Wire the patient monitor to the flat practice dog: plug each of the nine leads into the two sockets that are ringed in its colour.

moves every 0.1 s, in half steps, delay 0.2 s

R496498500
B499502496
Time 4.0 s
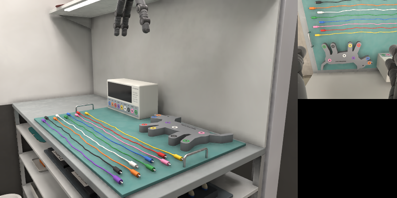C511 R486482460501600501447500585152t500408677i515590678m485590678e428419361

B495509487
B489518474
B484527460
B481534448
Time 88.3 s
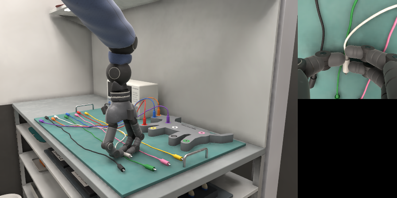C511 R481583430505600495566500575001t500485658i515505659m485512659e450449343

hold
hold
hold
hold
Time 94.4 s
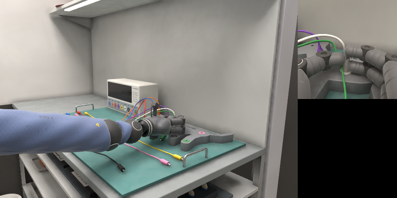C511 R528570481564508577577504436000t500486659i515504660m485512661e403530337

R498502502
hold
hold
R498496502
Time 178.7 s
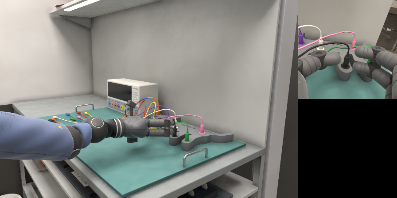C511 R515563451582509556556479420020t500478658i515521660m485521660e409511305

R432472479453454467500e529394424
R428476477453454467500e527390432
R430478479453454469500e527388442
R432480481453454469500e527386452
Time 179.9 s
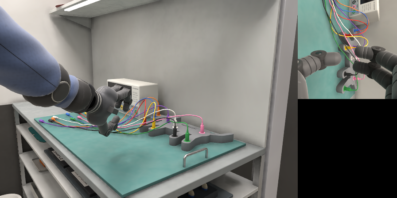C511 R476551438524543587529411536020t500478658i515521660m485521660e424448280

R450486489461448465500e522422518
R448488489461448465500e522428522
R448488491461448467500e524432530
R448490489461446469500e533418545
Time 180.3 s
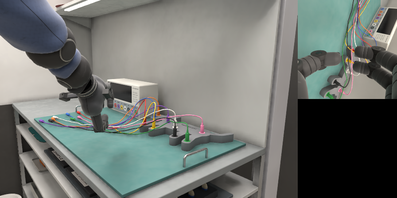C511 R465549435509561579488422561020t500478658i515521660m485521660e428433282

R450490489462446471500e535422555
R446492491460442473500e537432565
R446492491462442477500e539424579
R446492491462442477500
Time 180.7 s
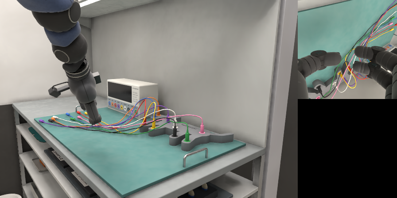C511 R454548431498579561447447567020t500478658i515521660m485521660e434419292

R444496491460442477500
R444492491460442477500e536442603
R446492491462444477500e530454602
R450494489466450479500e526450612
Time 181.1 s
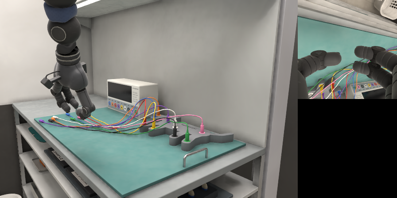C511 R443547428493593536416475548020t500478658i515521660m485521660e442403312

R458494491470458482500e522446614
R470496496478470486500
R480498500486482492500
R490498500492490496500
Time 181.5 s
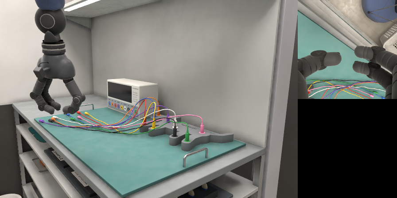C511 R433547426499599513402496521020t500478658i515521660m485521660e446393332

hold
hold
hold
hold
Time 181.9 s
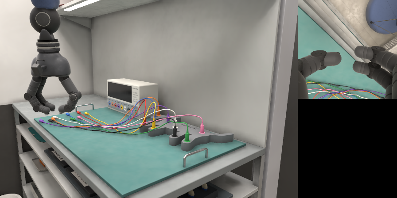C511 R432547425501600509401500514020t500478658i515521660m485521660e446392336

Re498484510
Re496468520
hold
hold
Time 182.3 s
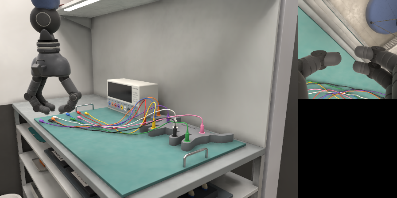C511 R432547425501600509401500514020t500478658i515521660m485521660e446388339

hold
hold
hold
hold
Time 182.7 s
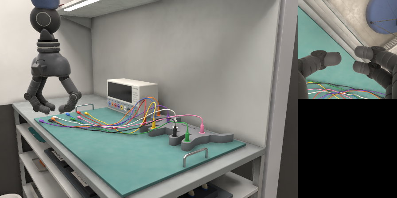C511 R432547425501600509401500514020t500478658i515521660m485521660e446388339

Re496498498
hold
hold
Re496502490
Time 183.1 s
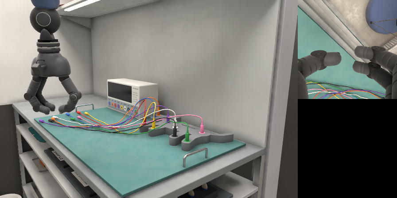C511 R432547425501600509401500514020t500478658i515521660m485521660e445387340

hold
Re494506490
R500494502e492504490
Re492508488
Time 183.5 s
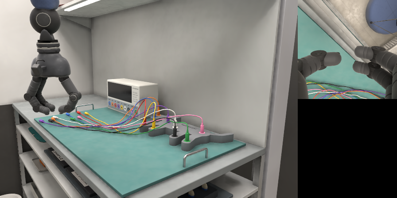C511 R432547425501600509401500514020t500478658i515521660m485521660e445387339

Re492506488
Re492508490
Re490508490
Re490510488
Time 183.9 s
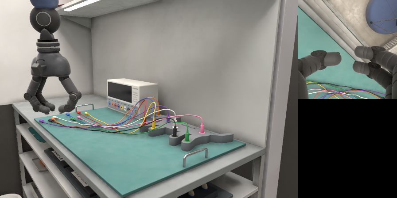C511 R432547425501600509401500514020t500478658i515521660m485521660e443389338

Re488510488
Re486510488
Re486510486
Re486512486
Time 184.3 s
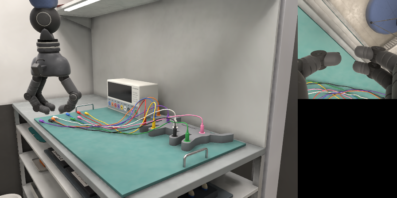C511 R432547425501600509401500514020t500478658i515521660m485521660e440390336

Re486512486
Re484514486
Re482512486
Re482514486
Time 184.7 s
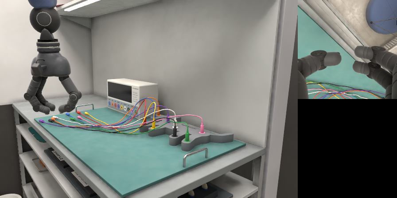C511 R432547425501600509401500514020t500478658i515521660m485521660e437392334

Re482514484
Re482516484
R500498502e482516484
Re482516484
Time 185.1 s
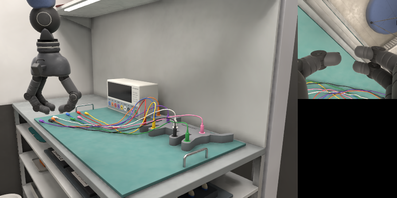C511 R432546425501600509401500514020t500478658i515521660m485521660e433394332

Re482518486
Re482518486
Re482518486
Re480516486
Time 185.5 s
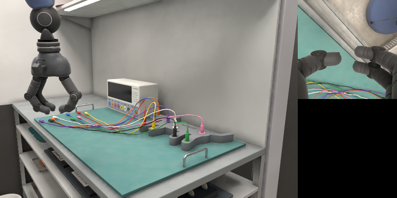C511 R432546425501600509401500514020t500478658i515521660m485521660e429397330

Re480518486
Re480520486
Re480520486
R498500502e480520488
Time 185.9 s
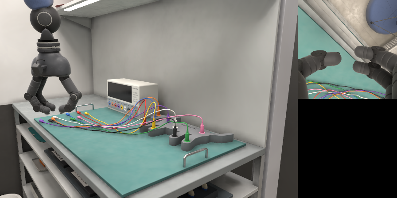C511 R432546425501600509401500514020t500478658i515521660m485521660e424399327

Re480520488
Re480522488
Re480522486
Re480522488
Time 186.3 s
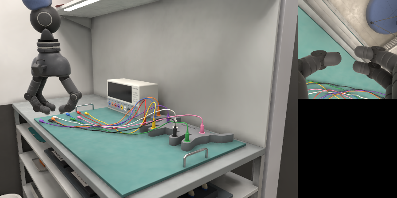C511 R432546425501600509401500514020t500478658i515521660m485521660e419403325

R500500502e480522488
Re480524488
Re480524488
Re480524488
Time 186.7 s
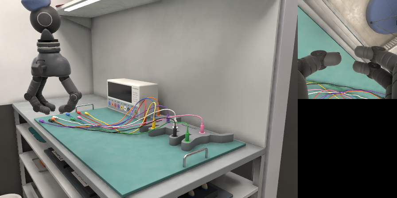C511 R432547425501600509401500514020t500478658i515521660m485521660e414407323

Re480524490
Re480524490
Re480524490
R498500502e480524490
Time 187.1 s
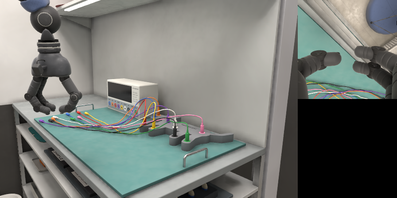C511 R432546425501600509401500514020t500478658i515521660m485521660e410411321

Re482524490
Re484522492
Re488518494
Re490518494
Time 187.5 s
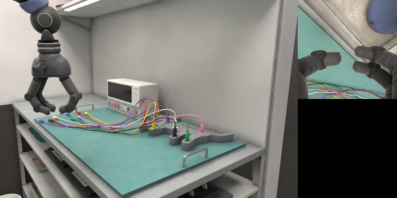C511 R432547425501600509401500514020t500478658i515521660m485521660e405415320

Re492516494
Re492516496
Re492514496
hold
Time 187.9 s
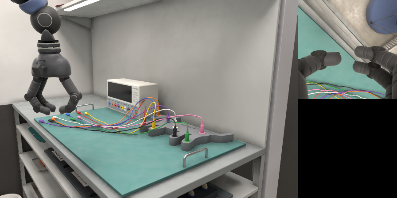C511 R432547425501600509401500514020t500478658i515521660m485521660e403418319

Re496510496
hold
R498502502e498512496
hold
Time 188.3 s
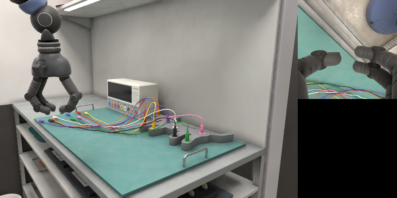C511 R432547425501600509401500514020t500478658i515521660m485521660e401419318

hold
hold
hold
hold
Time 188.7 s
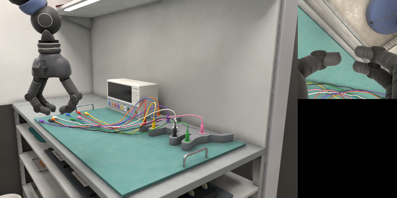C511 R432547425501600509401500514020t500478658i515521660m485521660e401420318

B500499505
B500498514
B500498524
B500497534
B501495543
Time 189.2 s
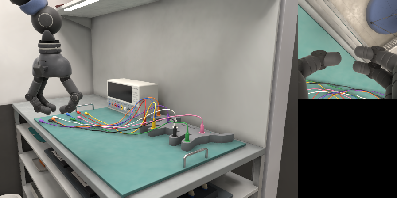C511 R432547428501600509401500512020t500478658i515521660m485521660e405420322

B501494553
B501493560
B501492566
B501492572
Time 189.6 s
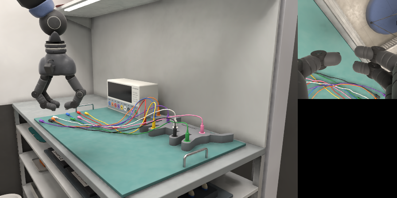C511 R430547444499600509400500498020t500478658i515521660m485521660e418420336

B501492576
B501491580
B501491582
B502491584
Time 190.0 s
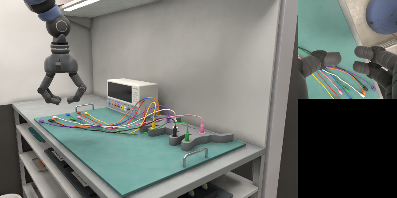C511 R422547468498600508403500477020t500478658i515521660m485521660e435420361

B502491581
B501491580
B501491578
B501492573
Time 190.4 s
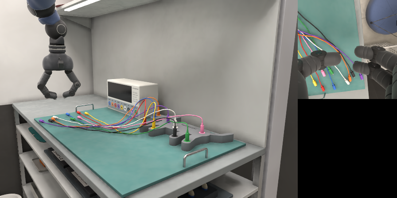C511 R408547493496600507411500454020t500478658i515521660m485521660e445420391

B501493567
B501494560
B501494552
B501495543
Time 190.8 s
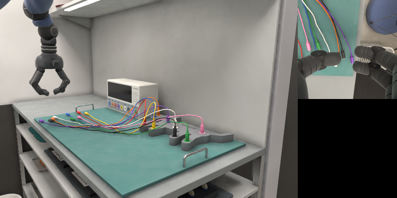C511 R391547510494600506423500437020t500478658i515521660m485521660e449420418

B500496534
B500497524
B500498515
hold
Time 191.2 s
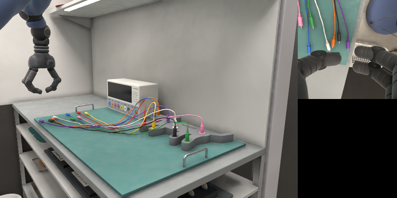C511 R380547519494600506431500428020t500478658i515521660m485521660e448420432

hold
hold
R496508500
R496524502
